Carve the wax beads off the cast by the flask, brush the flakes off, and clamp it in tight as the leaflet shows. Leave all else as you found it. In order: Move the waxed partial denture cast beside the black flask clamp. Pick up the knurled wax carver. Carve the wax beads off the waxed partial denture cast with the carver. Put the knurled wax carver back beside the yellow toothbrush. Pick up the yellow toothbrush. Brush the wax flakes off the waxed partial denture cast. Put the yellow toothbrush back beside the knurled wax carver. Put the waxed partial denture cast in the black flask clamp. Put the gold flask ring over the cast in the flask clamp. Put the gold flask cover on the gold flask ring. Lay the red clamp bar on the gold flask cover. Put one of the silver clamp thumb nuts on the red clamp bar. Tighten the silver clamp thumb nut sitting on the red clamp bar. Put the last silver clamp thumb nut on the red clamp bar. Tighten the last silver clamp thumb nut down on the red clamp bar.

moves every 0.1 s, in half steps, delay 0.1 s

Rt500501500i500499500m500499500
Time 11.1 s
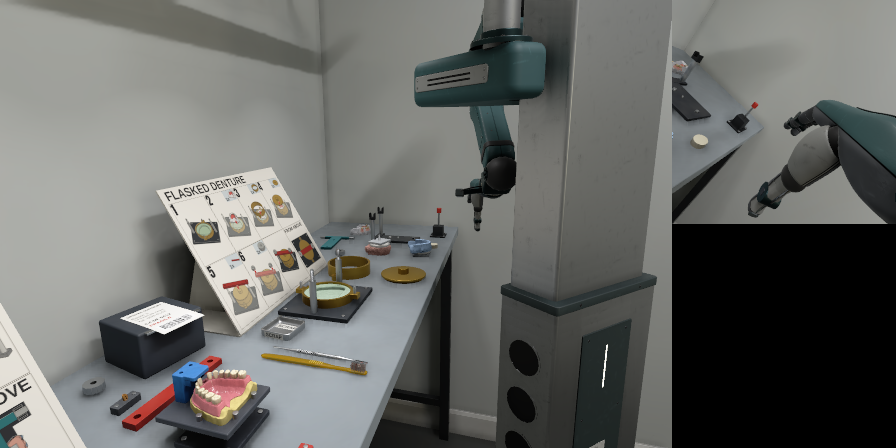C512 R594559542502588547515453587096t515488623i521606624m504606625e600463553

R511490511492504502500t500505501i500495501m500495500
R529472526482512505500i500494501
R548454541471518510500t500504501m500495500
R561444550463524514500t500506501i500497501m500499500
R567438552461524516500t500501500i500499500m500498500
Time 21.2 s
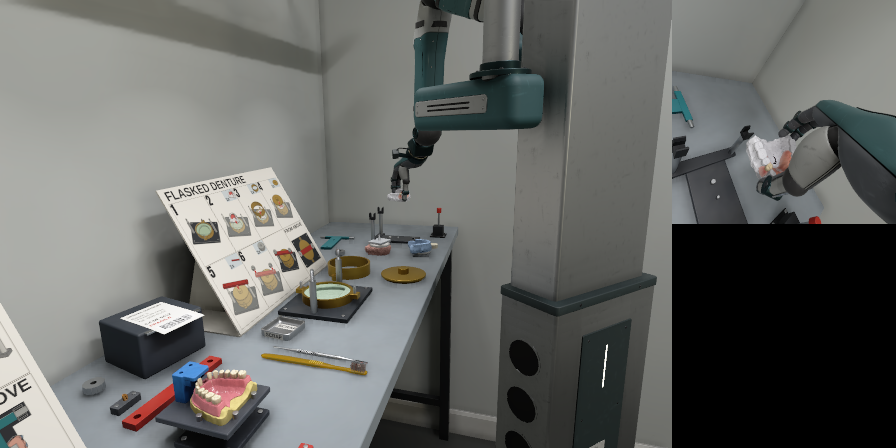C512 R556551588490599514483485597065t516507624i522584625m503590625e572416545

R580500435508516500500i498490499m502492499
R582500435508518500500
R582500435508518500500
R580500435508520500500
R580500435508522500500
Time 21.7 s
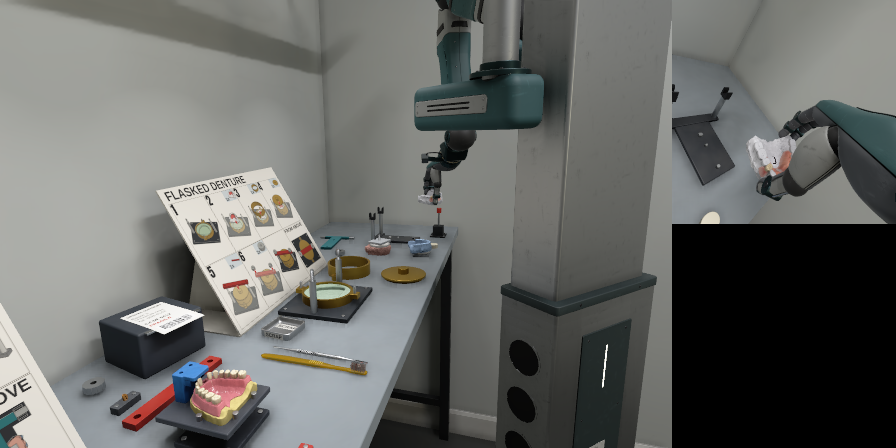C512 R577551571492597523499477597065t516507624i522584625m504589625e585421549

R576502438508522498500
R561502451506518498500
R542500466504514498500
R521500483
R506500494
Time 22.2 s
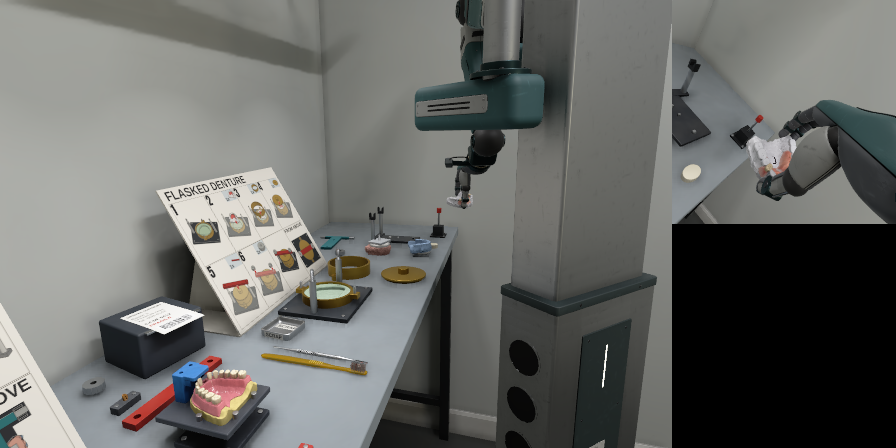C512 R592551558497596529514471595065t516507624i522584625m504589625e596428552

R502500498
hold
hold
hold
B504500500
B514500502
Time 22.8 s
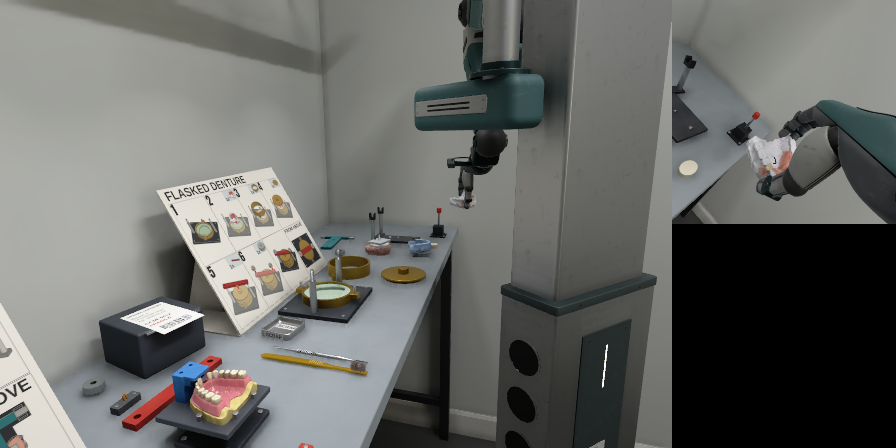C512 R593551558497596529514471595065t516507624i522584625m504589625e596429552

B528500504
R498502506500500500500 B542500506
B553500507
B558501508
B560501509
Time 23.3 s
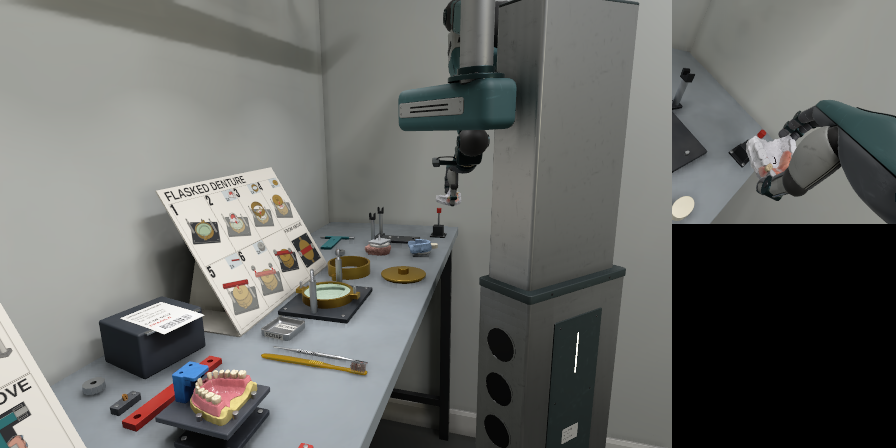C512 R582551576497595530513471595065t516507624i522584625m504589625e584429573

B557500507
B550500505
B539500506
B525500504
B511500503
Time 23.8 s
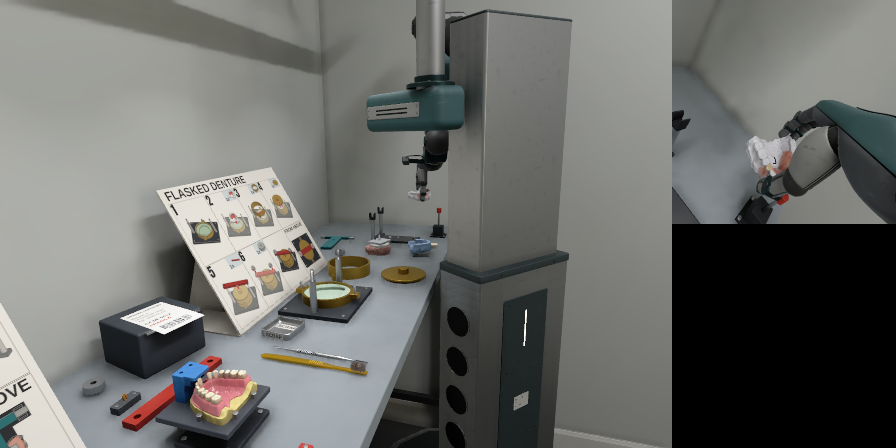C512 R567551600496596529510471595065t516507624i522584625m504589625e571429594

B505500512
B508500528
R498500500 B513501543
R494502504 B515501548
B512501539
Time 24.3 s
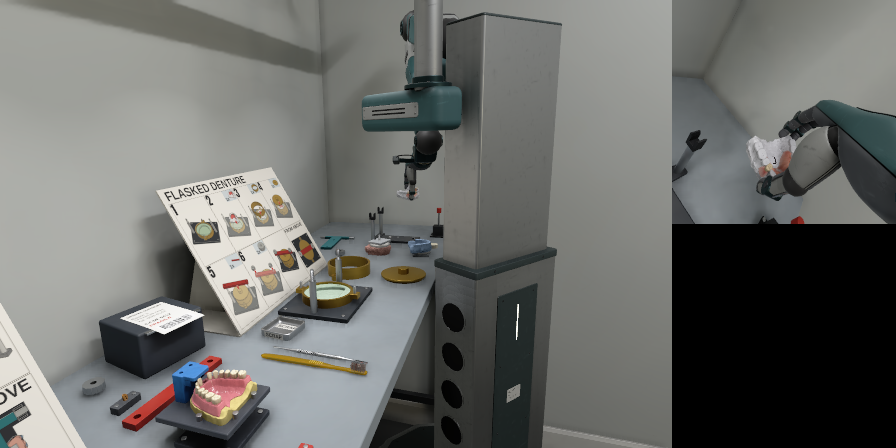C512 R555551602493595529501471596065t516507624i522584625m504589625e558429597

B507500521
R504498498t501517499i497491499m502492499
R504498500 B500500501
B500500502
B501500504
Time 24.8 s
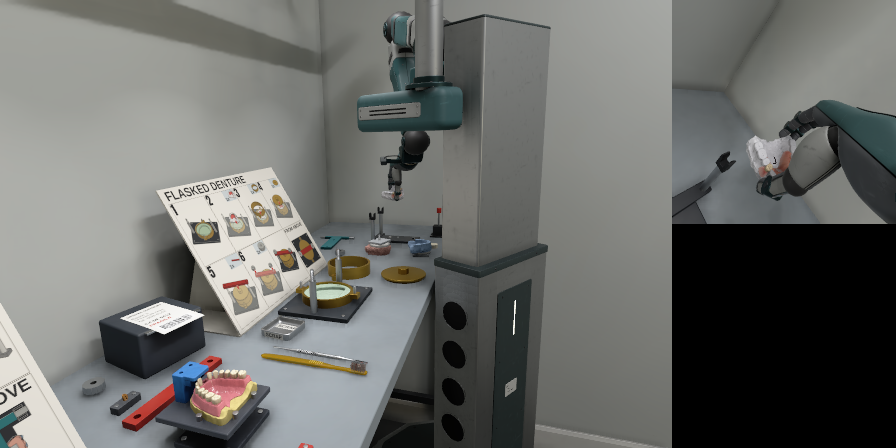C512 R548551603492595529496471596065t516507624i521584625m504589625e553429598

B502500506
B503500508
R500500500 B503500510
B503500511
B504500512
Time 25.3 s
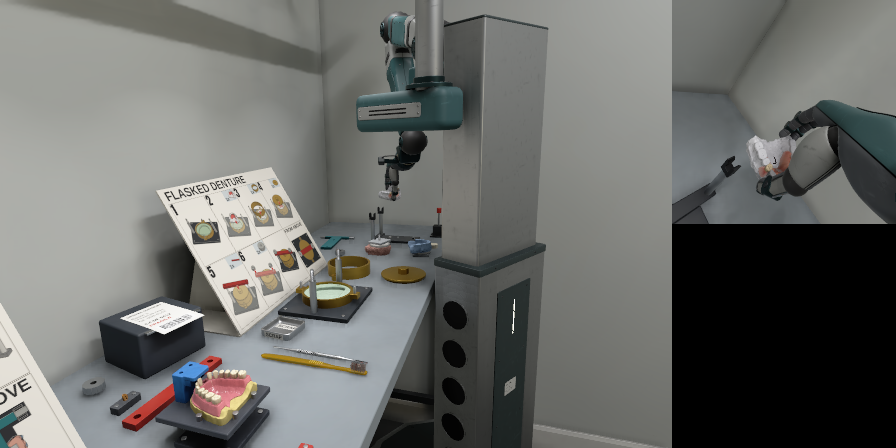C512 R545551604491595528493471595065t516507624i521584625m504589625e550429598

B504500513
B504500514
B505500515
B505500516
B505500517
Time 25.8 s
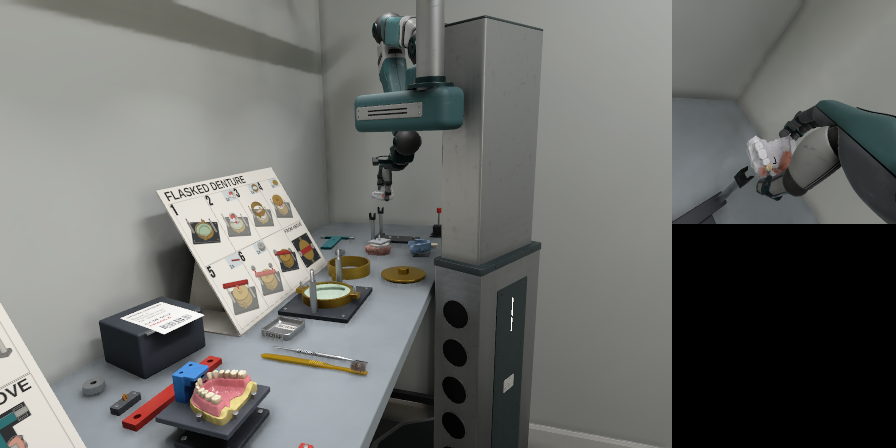C512 R539551604489595528488471595065t516507624i521584625m504589625e543429599

B505500517
B506500517
B506500518
B506500518
B505500518
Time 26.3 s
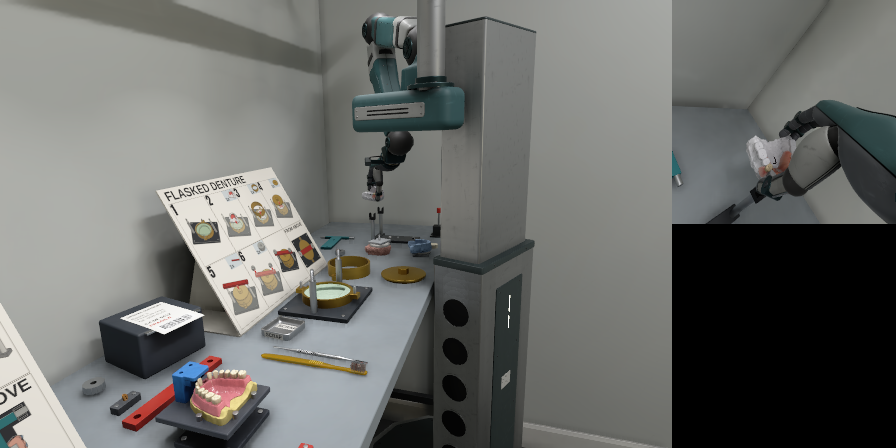C512 R530551604488595527482471594065t516507624i521584625m504589625e535429599

B505500518
B505500518
B506500517
B505500516
B505500516
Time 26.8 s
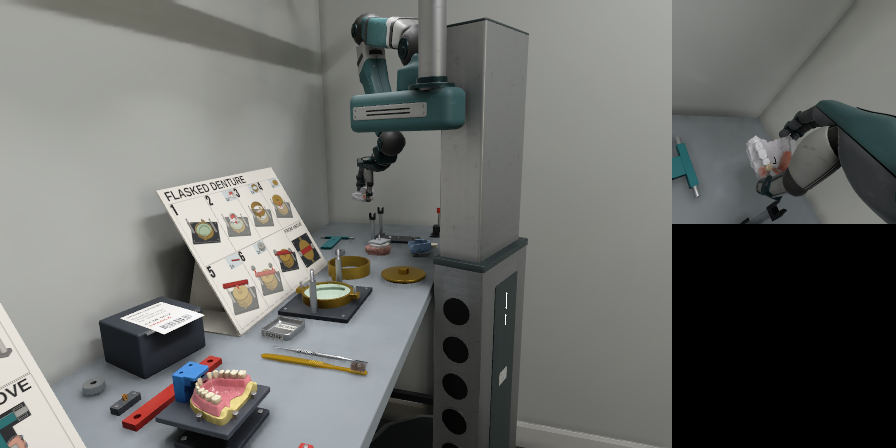C512 R522551603486595526476471593065t516507624i521584625m504589625e528429599

B505500516
B505500515
B504500513
B504500512
B503500511
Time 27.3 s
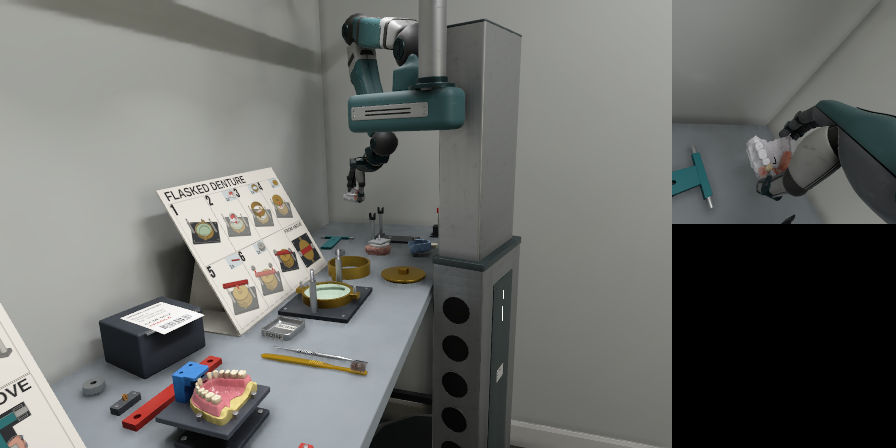C512 R515551602484595525471471591065t516507624i521584625m504589625e521429598

B503500510
B503500508
B502500507
B501500506
B501500504
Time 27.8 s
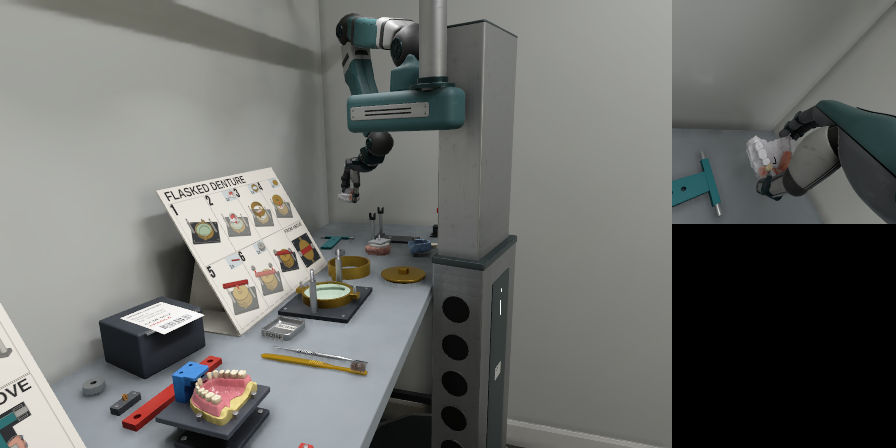C512 R511551602484595525468471590065t516507624i521584625m504589625e518429598

hold
hold
hold
hold
hold
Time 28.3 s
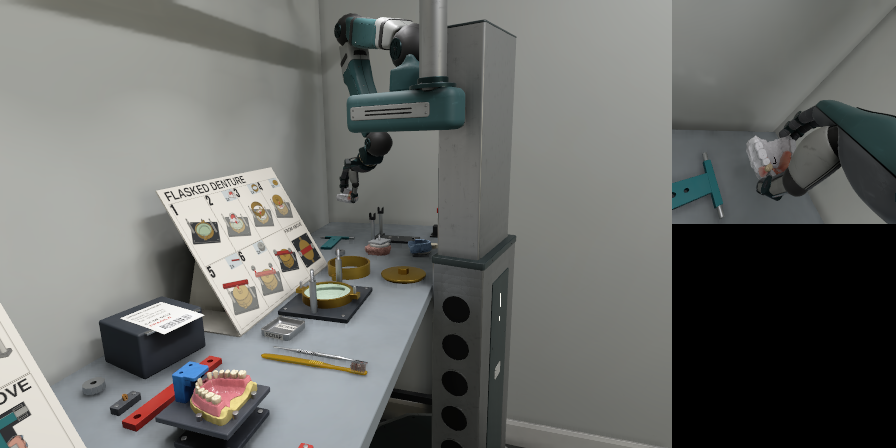C512 R511551601483595525467471590065t516507624i521584625m504589625e517429598

Rt500517499m503492499
hold
hold
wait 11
B500500501
B497500507
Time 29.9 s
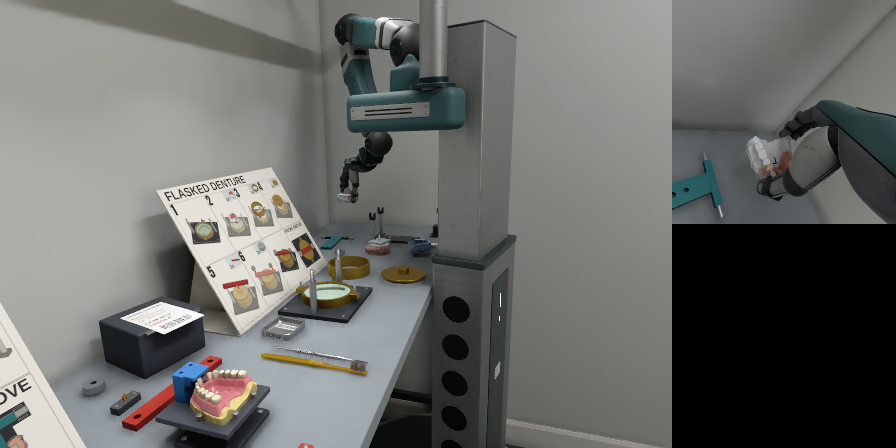C512 R511551601483595525467471590065t515507624i521584625m504589625e517429598

B492500519
B486500533
B481499546
R500498498 B477499556
B473498564
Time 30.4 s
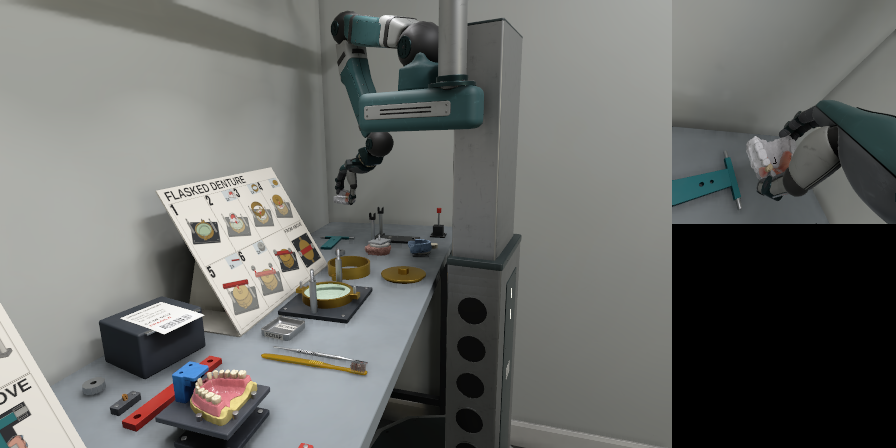C512 R506551590480595522456471585065t515507624i521584625m504589625e513429587

B470498570
B469498575
R500500498 B468498576
B468498577
R500500500 B469498574
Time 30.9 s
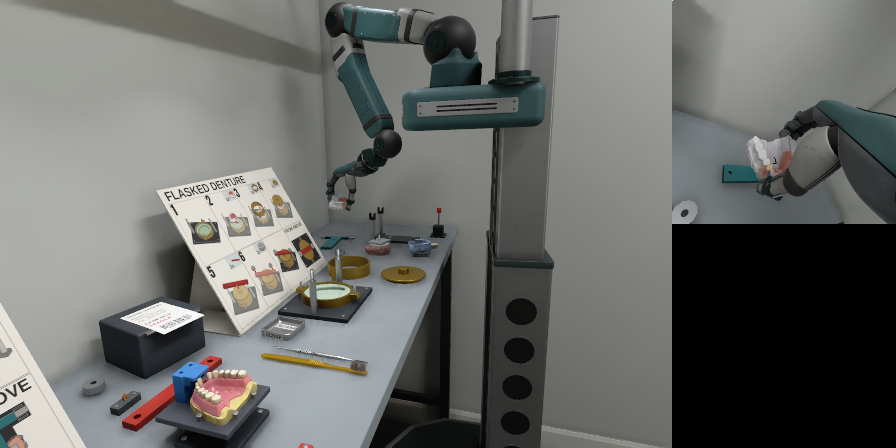C512 R502551563475595516434471569065t515507624i521584625m504589625e510429563

B471498570
B474498562
B478499553
B482499542
Rt502517499 B487499531
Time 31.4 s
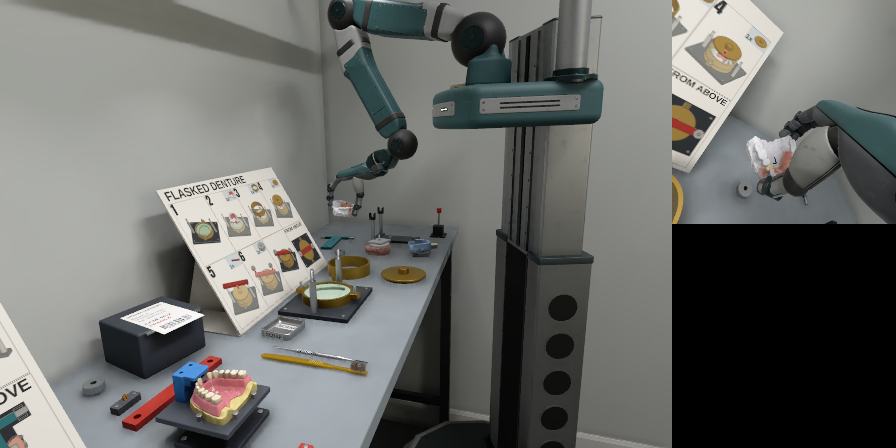C512 R505551542472595510421471553065t515507624i521584625m504589625e512429543

R500500502 B492499518
hold
hold
hold
hold
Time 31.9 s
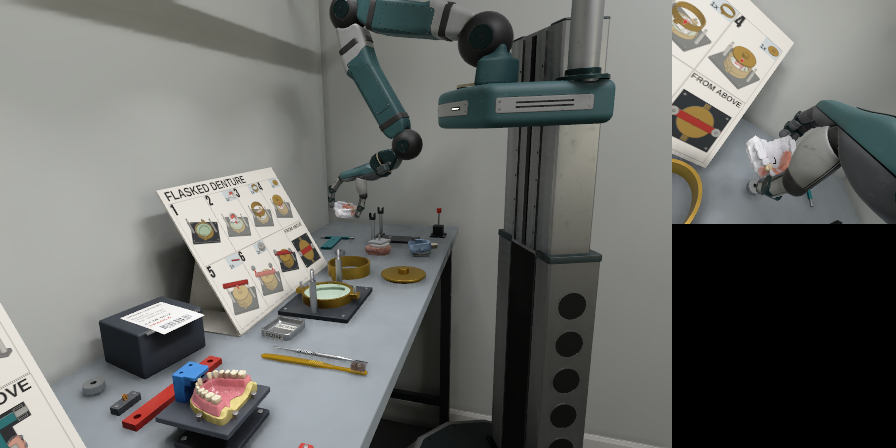C512 R505551540472595509419471551065t516507625i521584625m504589625e513429541

hold
R505504486508488496500 B500500500
R506512470519476491500
R509516456527464488500
R511518449531458486500
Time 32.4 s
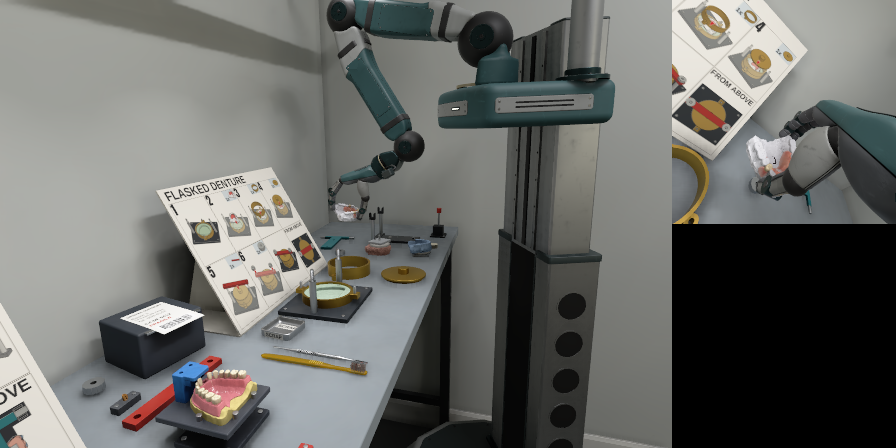C512 R507553535475595517411471534065t516507625i521584625m504589625e510433537

R513520447533456486500
R515522447533454488500
R513520445531454488500
R513518445531454488500
R513518447531454488500
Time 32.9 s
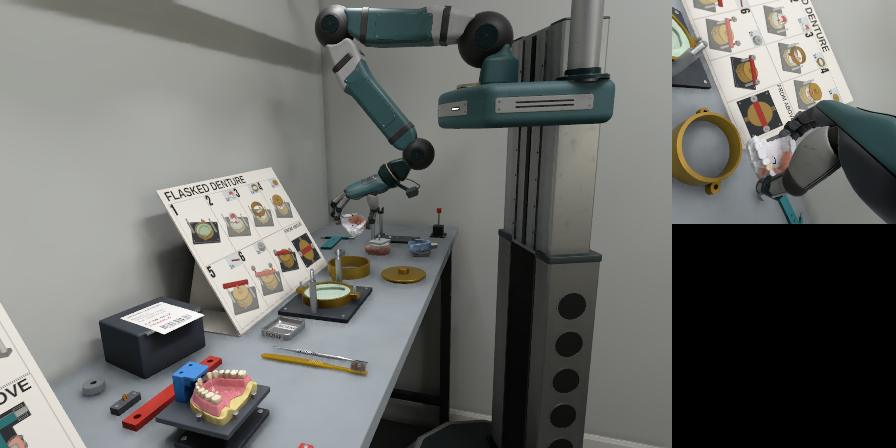C512 R511558522475590535403479486065t516507625i521584625m504589625e503442523

R513516447529452488500
R513514447529452486500
R513514447527452486500
R513514449527452486500
R513512449525452483500
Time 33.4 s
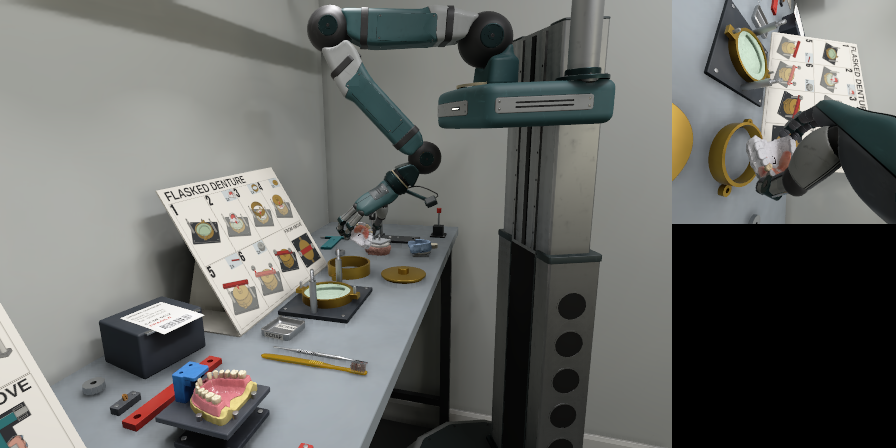C512 R514562508468583546418500442065t516507625i521584625m504589625e500445505

R513510449525452483500
R511508449525452483500t500517499
R511508451523452481500
R511506451523452481500
R511504451523450481500
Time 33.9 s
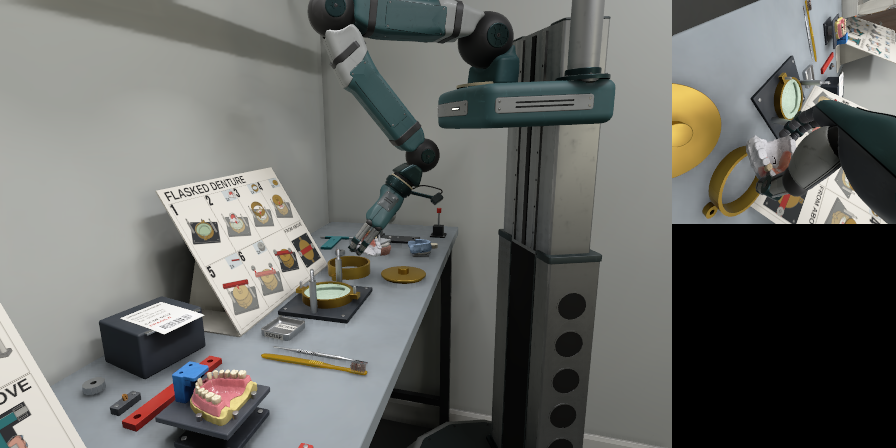C512 R517565495459577548453528416065t516507625i521584625m504589625e502438486

R511504451523450479500
R511502451523452479500
R511502451521452477500
R509500450521454477500
R509500450521454477500
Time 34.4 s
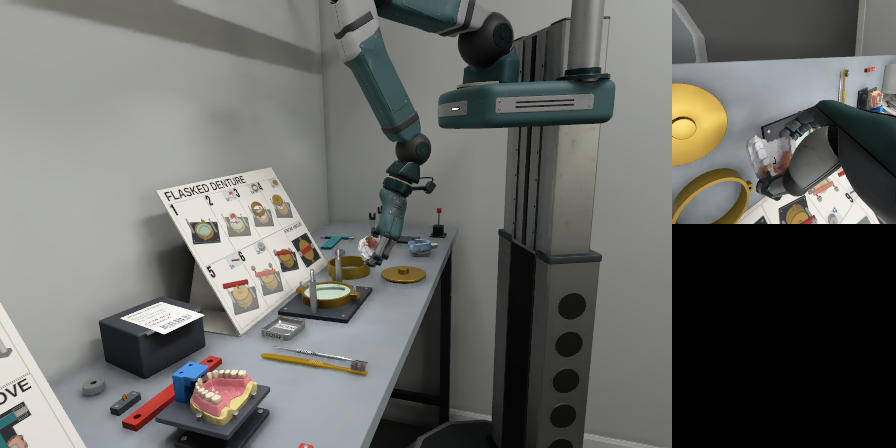C512 R519565483453576544501551414065t516507625i521584625m504589625e511427470

R509500450521452475500
R507500454521456477500
R506500470513474485500
hold
hold
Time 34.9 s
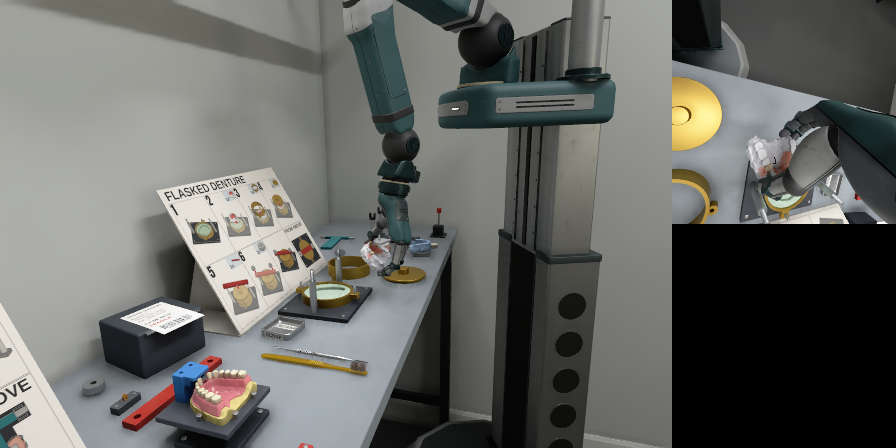C512 R520566474451577541534560427065t516507624i521584625m504589625e518420462

R500500500500500500500
hold
hold
R501500480509480490500
R502502462517460483500
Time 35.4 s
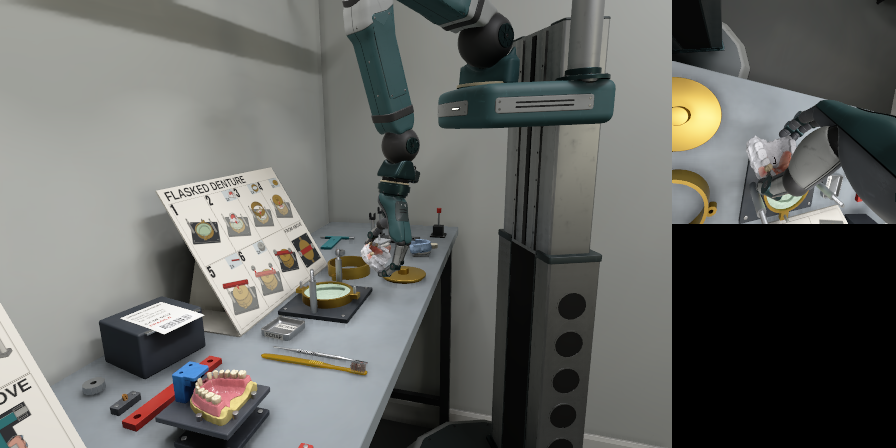C512 R520566472451578540539560431065t516507624i521584625m504589625e519420461

R501504450519452479500
R501506450519450477500
R497506450519450477500
R495506452517450477500
R491508449515450477500
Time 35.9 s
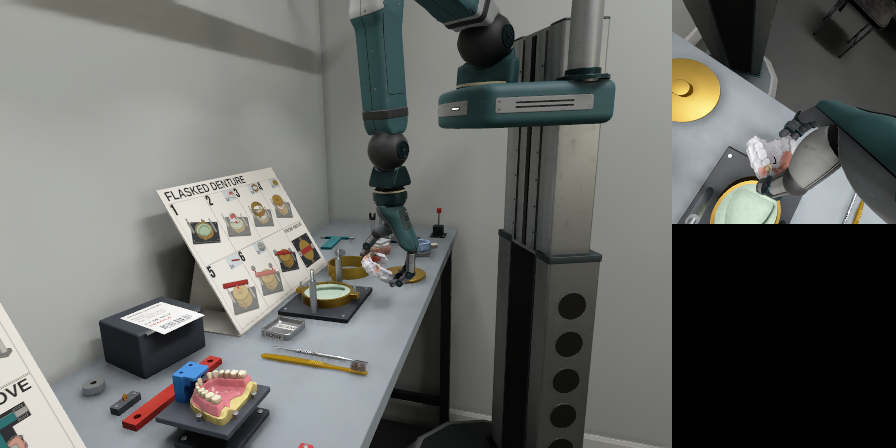C512 R520567458451582531576557469065t516507624i521584625m504589625e526420451

R489510449515452475500
R487512451513452475500
R483512449512450473500
R481514449510450473500
R477516447508452472500
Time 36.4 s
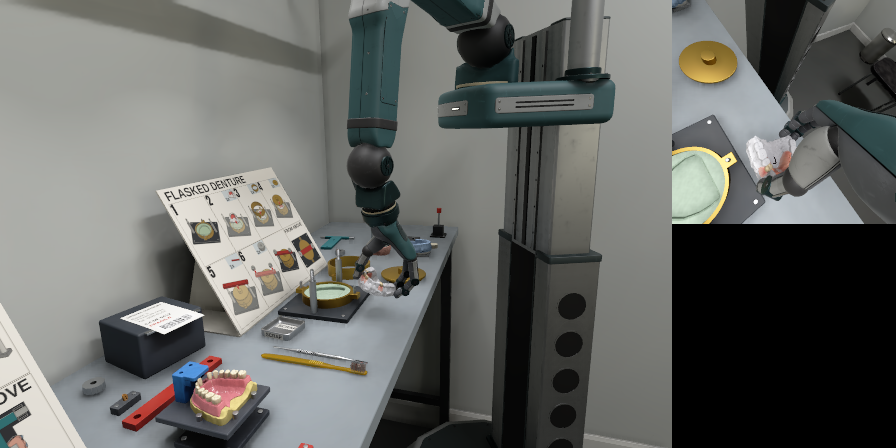C512 R516571444460590520592537514065t515507624i521584625m504589625e528429444

R473518446504452470500
R471520446502452470500
R469522448500454468500
R471522448500458468500
R476518459500468474500
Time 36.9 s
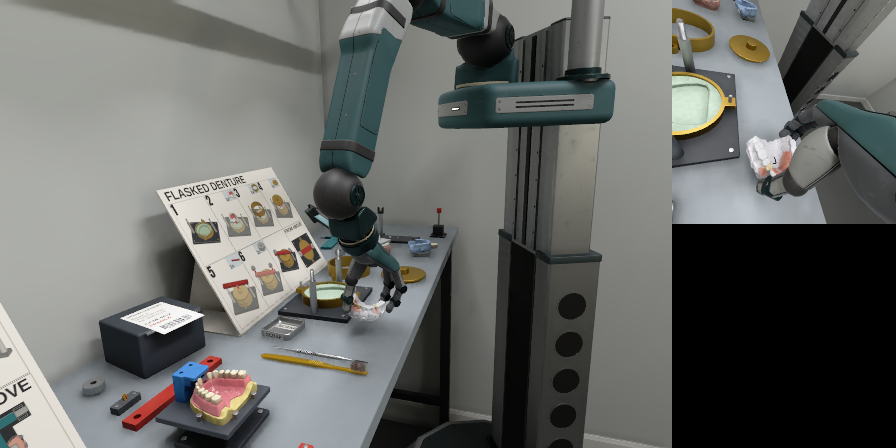C512 R509577429482598509584510554065t515507624i521584625m504589625e527447440

R484510471499478484500
R493504486498490492500
hold
R500500500
R500500500498500502500
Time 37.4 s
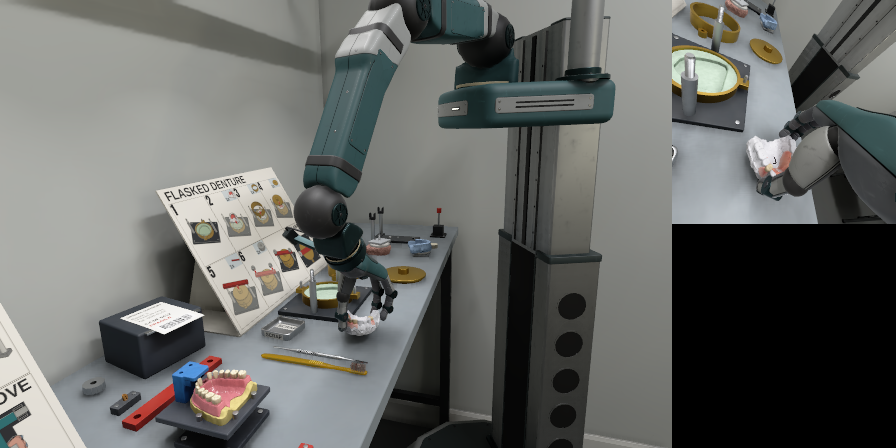C512 R508578425489599508579504562065t515507624i521584625m504589625e527454439

hold
R500498500500500500500
hold
hold
R510510505
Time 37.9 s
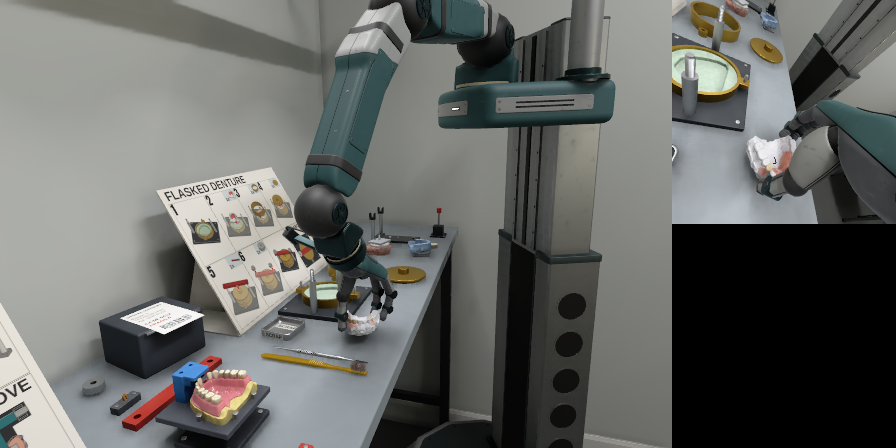C512 R508578425489599507579504562065t515507624i521584625m504589625e527453439

R518522509
R516524509t500516499i498491500m502493499
R508520504502500500500t500515499i498492500
R504514500502504502500
R502506500506508504500
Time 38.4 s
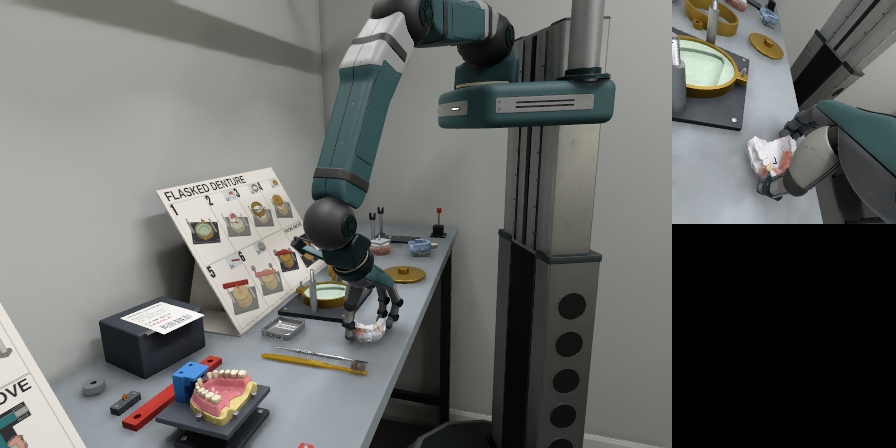C512 R510584427488599508579504561065t515507624i521584625m504590625e528457438

R502502498510516507500
R502502498514520509500
R500502496517524511500
R500502496517522511500
R500502496510514507500
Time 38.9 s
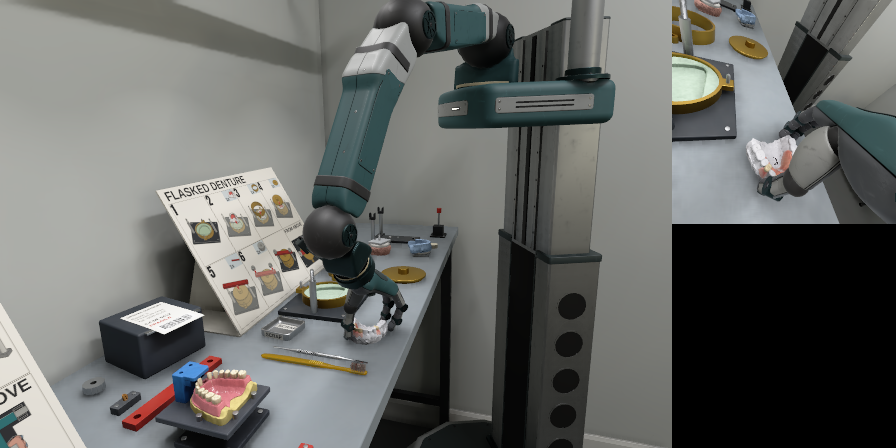C512 R511584427484596524588504547065t514507624i521584625m504590624e529462438

R500502498
Rt502514499m502494500
hold
Rt502511500i498494500m501495501
Rt500503500i499498500m500498500
Rt500499500i500501500m500501500
Rt500497500i500503500m500503500
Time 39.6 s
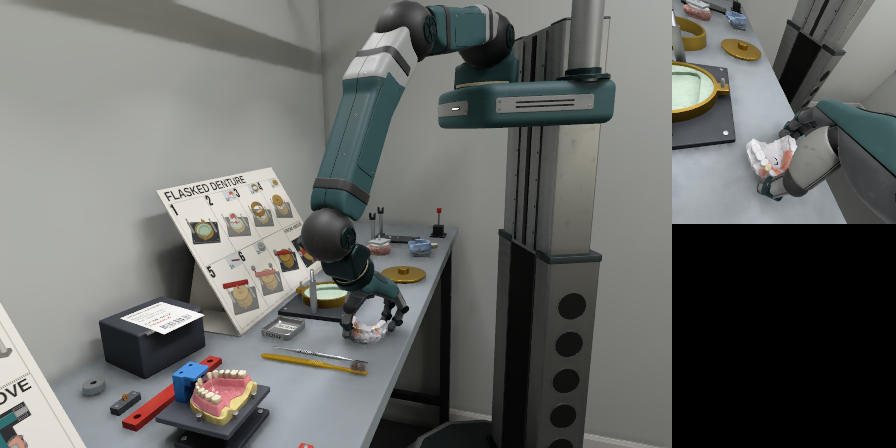C512 R510583427483595525589504545066t515506624i521585626m504590624e529462438

Rt500495500i500505500m501505500
Rt500490500i499513500m500511501
Rt500492500m500512501
Rt500496500i500505499m499511501
Rm499508500
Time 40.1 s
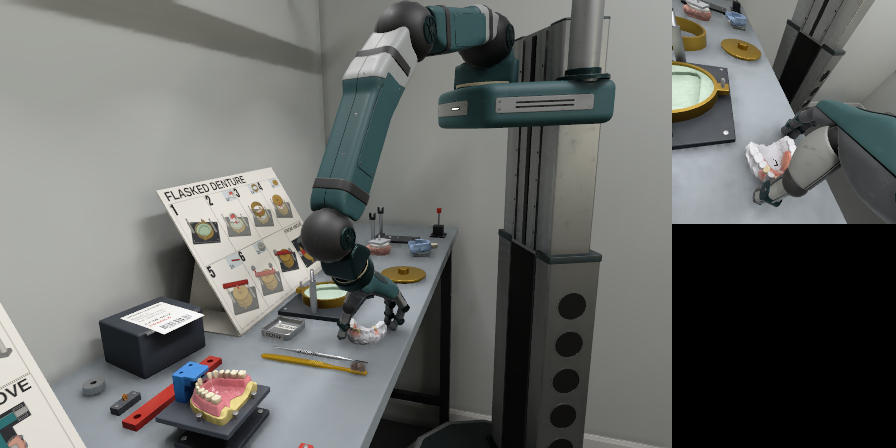C512 R510583427483595525589504545088t515496624i521598626m505599625e529462438

Ri500499500m499506500
Rm499504500
Rm499502501
R504504498500500502500m499501501
Rm499500501
R504500498m499499501
R502478498
R502456498m499499500
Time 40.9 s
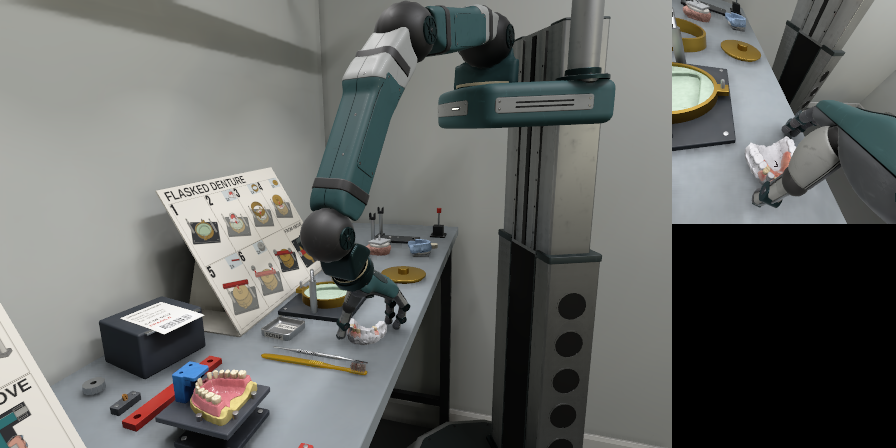C512 R511583427483595526589504545089t515496624i521597626m504603626e529460438

R502446500m500495499
R502454500m500495499
R500474500
hold
hold
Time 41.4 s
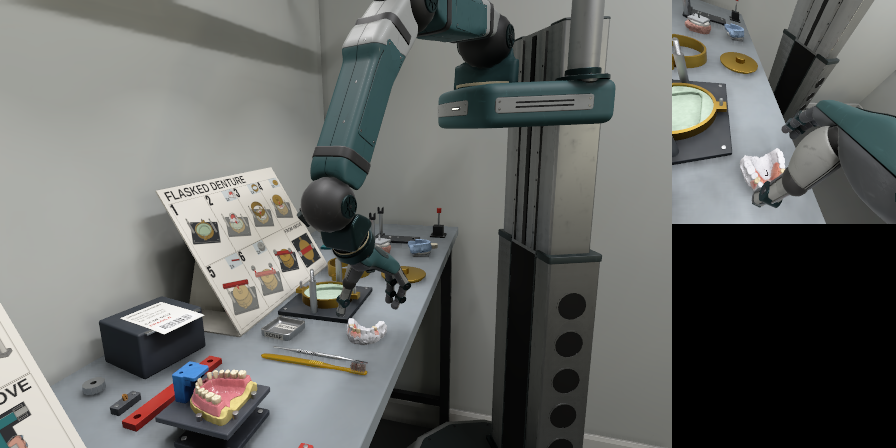C512 R511573427483595525589505545086t515496624i521597626m504598625e530451437

hold
Ri499501500m500493500
Rt501497500i498504500m500476493
Rt501494499i496507499m501456474
Rt500493499i495507498m502458458
Rt500495499m503474460
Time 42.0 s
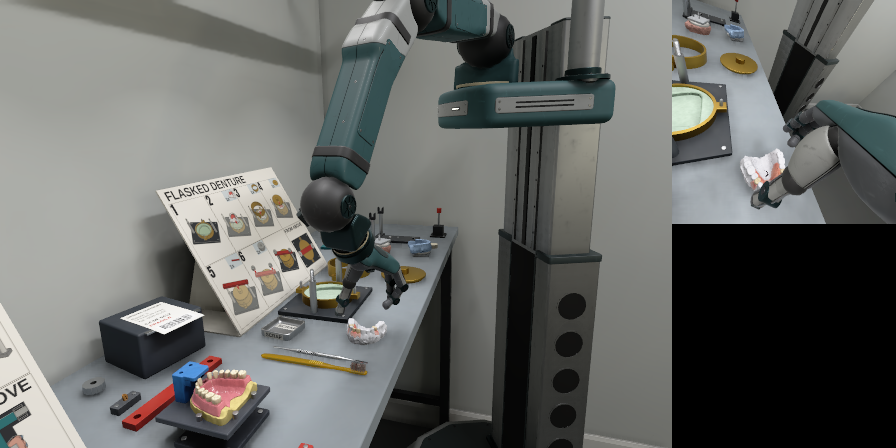C512 R511573426483595525589504545075t515492624i518603625m504560608e530451437

hold
Rm500498491
Rm500500497
R500498500500502502500t500510501i500495501
R498490498500508508500t500516500i500488501
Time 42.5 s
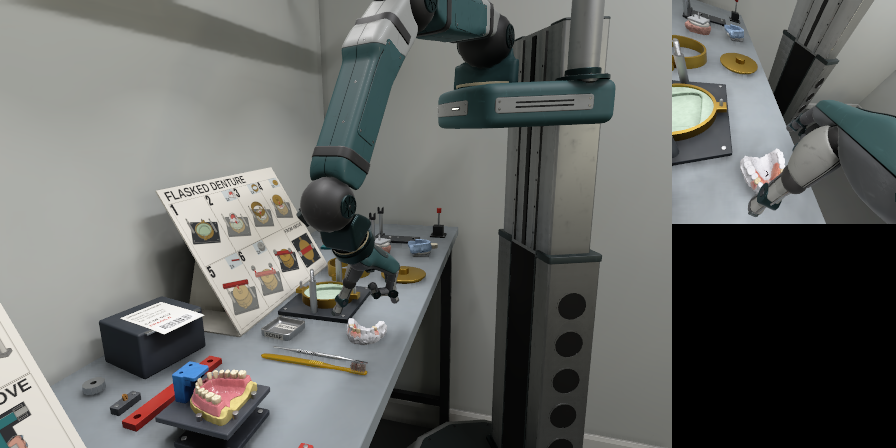C512 R511573426482595525589505545071t515489623i515605624m506544575e530451437

R496482494501518518500t500514498i500487501
R495488490500530530500t500511493i500491498
R495496486498538536500t501512485i500490488
R495500486496544538500t501510485i501488482
R491502485494546536500t501511490i501490486
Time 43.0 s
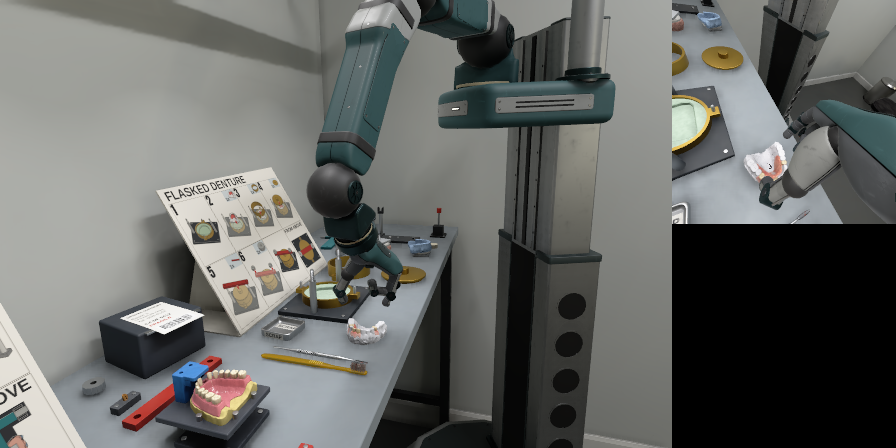C512 R509570424468589531594526522036t516513613i515583618m506544575e531443437

R491502487492546534500t500510496i501490493
R491502487490548531500t500507499i501490499
R489500487490550529500t501508499i501495499
R489500487488550527500i501495500
R489500487487550525500t500496499i501498499
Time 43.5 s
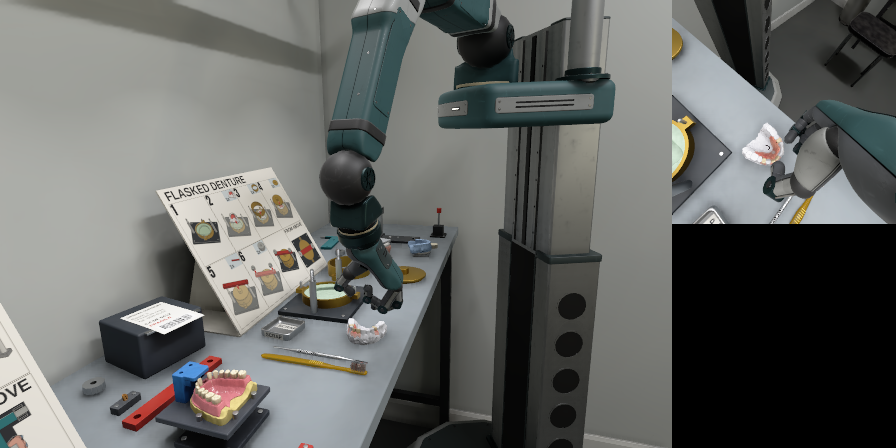C512 R507570420459581542582553478016t517526606i517569608m506544575e532437438

R489500487485550523500t500502498i501491497m500499497
R489500489485552521500t500500501i500498500m500499500
R487500489483552519500t500502501
R487500487481552517500t500501500i500499501m500500501
R489500487479552517500t500508497i501492497m500500498
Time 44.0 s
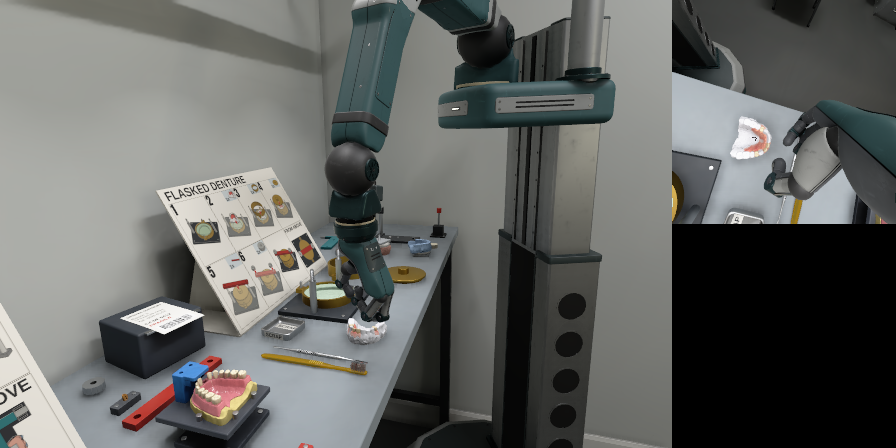C512 R504570417465580549549561437012t517527607i518565607m506543574e532433439

R489498487479552515500t501501500i500501500m500501500
R489498489477552513500t500499501
R489500489475550511500
R489500489475550509500
R489498489473550508500
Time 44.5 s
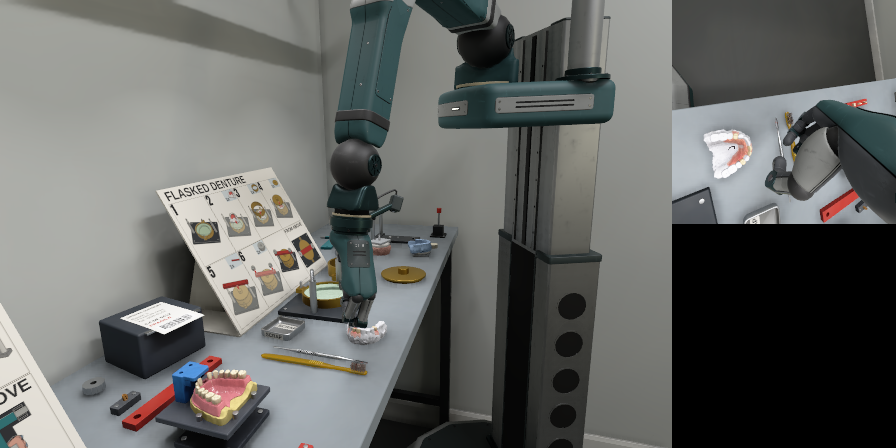C512 R501570414478586546505548412011t517529606i518565607m506544574e530430441

R490498491472550506500
R490498491470550504500
R488498491468550504500
R488500491468548502500
R490502493468544500500
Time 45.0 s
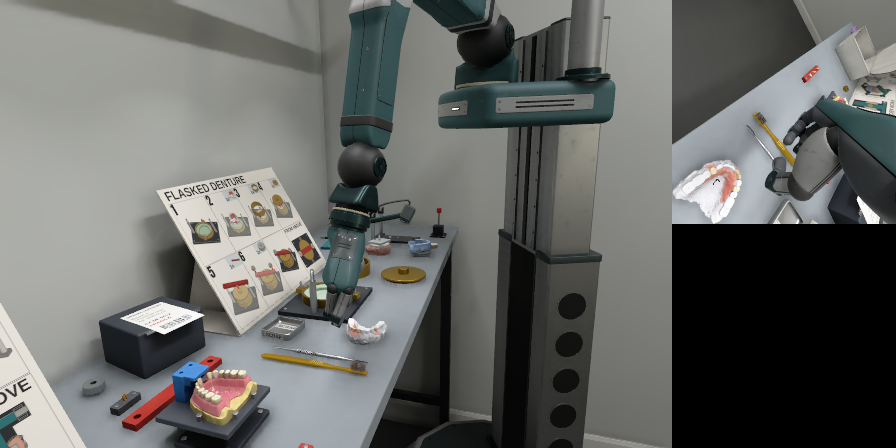C512 R498570410492596527461522411012t517528606i518566607m506544574e529429443

R494500498480526501500
R498500500
R498500500498502500500
R500500500
hold
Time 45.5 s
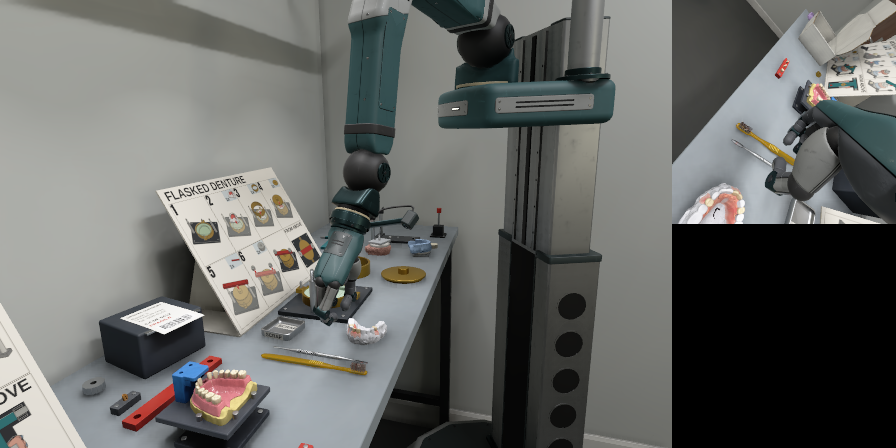C512 R497571409496599516446512416012t517528606i518566607m506544574e528430444

R500502500498502500500
R496514498486518499500
R492528496474532498500
R494542498478526499500
R496546500488512499500
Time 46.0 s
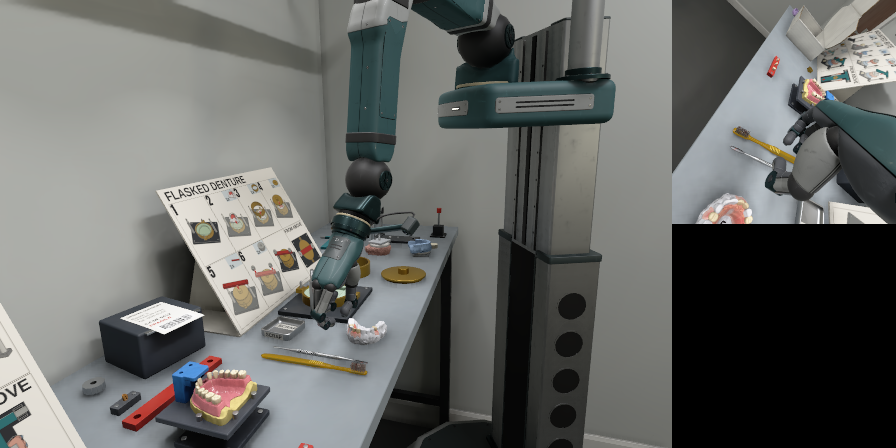C512 R497575408498600505435503424012t517528606i518566607m506544574e526436443

R498532500
R500512500498502502500
hold
R500498502500500500500
R500500500
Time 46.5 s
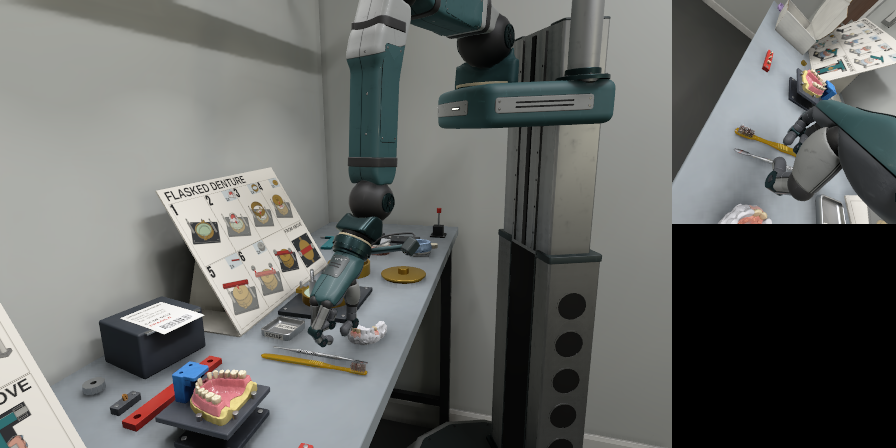C512 R496580408498600501432500427012t517528606i518566607m506544574e526441443

R500500500
R500502500
R502516500
R502530500
R502534500
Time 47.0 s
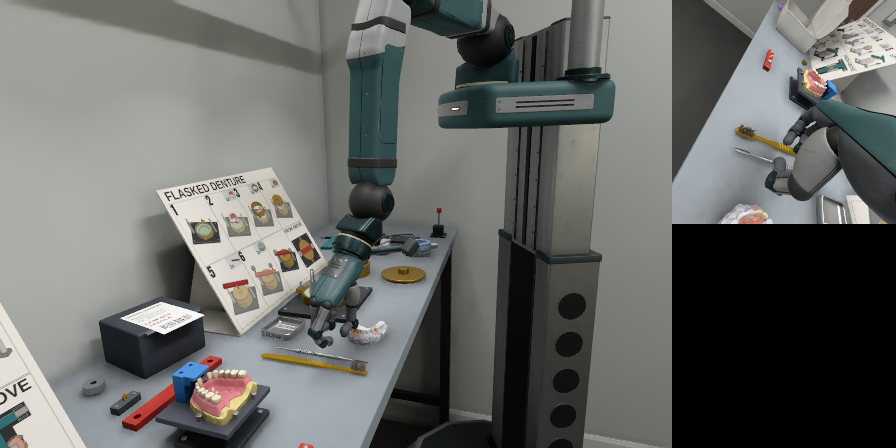C512 R497582408498600502432500426012t517528606i518566607m506544574e525444442

R502530500
R502524500
R500520502
R498510500
hold
